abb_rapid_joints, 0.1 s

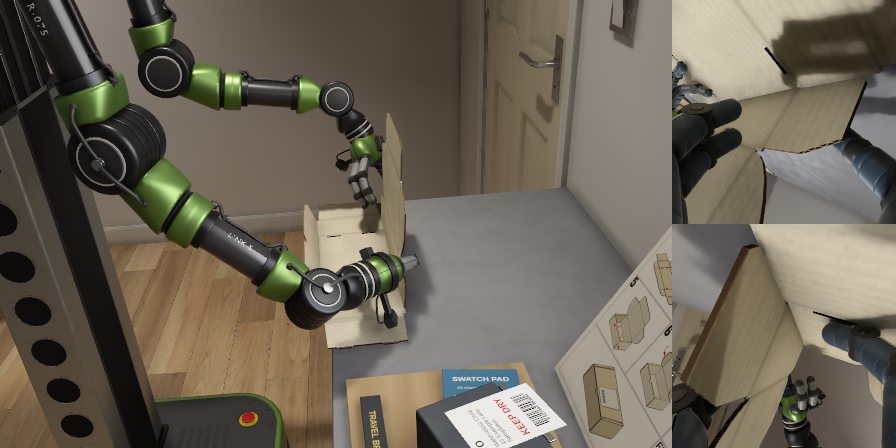R joints 11 5 48 -67 54 -81, 517 -102 818, 27 84 -48, -91 7 -40, 64, tips 0 -21 147, 12 35 148, -12 86 141. L joints 5 -1 80 16 -49 -128, 515 133 838, 13 -71 -70, 65 59 -48, 60, tips 0 39 146, 12 -38 146, -12 -38 146. Torso joints 763. Base. Camera 454 -1041 1423, -3 88 -47, 100 -2 -9
T_ROB_R: MoveAbsJ [11.4,4.7,47.7,-66.6,53.7,-81.1], vmax, fine, tool0;
T_ROB_R: g_MoveTo 64.3;
T_ROB_R: Set_thumb [0.0,-21.1,147.1];
T_ROB_R: Set_index [11.5,35.0,147.7];
T_ROB_R: Set_middle [-11.5,85.7,141.2];
T_ROB_L: MoveAbsJ [4.5,-0.8,79.8,15.6,-49.0,-127.9], vmax, fine, tool0;
T_ROB_L: g_MoveTo 59.7;
T_ROB_L: Set_thumb [0.0,39.2,145.5];
T_ROB_L: Set_index [11.5,-37.7,146.5];
T_ROB_L: Set_middle [-11.5,-37.6,146.4];
Set_torso [763.4];
Set_base [0.0,0.0,0.0];

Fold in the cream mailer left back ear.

T_ROB_R: MoveAbsJ [11.3,4.9,46.4,-64.8,54.7,-84.4], vmax, fine, tool0;
T_ROB_R: g_MoveTo 69.1;
T_ROB_R: Set_thumb [0.0,-19.7,146.2];
T_ROB_R: Set_index [11.5,41.3,148.5];
T_ROB_R: Set_middle [-11.5,92.8,134.6];
T_ROB_L: MoveAbsJ [0.2,-8.7,86.8,6.0,-38.7,-121.5], vmax, fine, tool0;
T_ROB_L: g_MoveTo 60.2;
T_ROB_L: Set_thumb [0.0,39.4,145.5];
T_ROB_L: Set_index [11.5,-37.9,146.3];
T_ROB_L: Set_middle [-11.5,-37.9,146.4];
Set_base [0.1,0.0,0.0];
